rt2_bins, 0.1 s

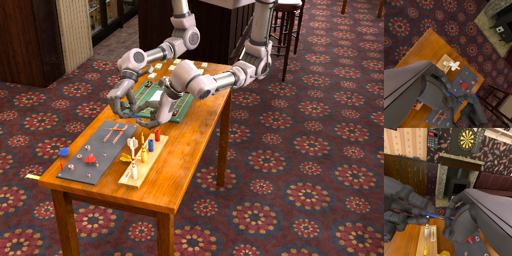R 430 -20 189, 15 46 -88, 98 2 18, 0, tips 15 38 108, 21 54 110, 5 45 64, -12 43 57, -28 40 51. L 412 25 211, 38 -85 -36, -15 -45 88, 18, tips 15 -31 124, 22 -63 125, 5 -64 125, -11 -40 65, -27 -37 58. Base. Camera 1218 1005 940, -63 -58 -52, -69 73 2

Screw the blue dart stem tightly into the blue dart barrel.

0 128 128 128 128 128 128 255 128 128 128 128 128 128 128 128 128 128 128 128 128 128 128 128 128 128 114 164 138 207 128 128 128 128 128 128 128 128 128 128 128 128 128 128 128 128 128 128
